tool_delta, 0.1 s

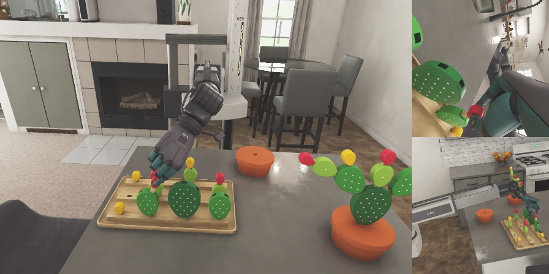R -107 369 530, -59 80 3, -6 -1 -100, 0, tips 15 33 122, 16 61 122, 7 33 70, -8 29 65, -17 31 57. Base. Camera 507, 1 43 90, 100 -2 0

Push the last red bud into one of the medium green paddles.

R500500503499499501500t505527487i504475490m500500500r499500498l501499501 B500500500
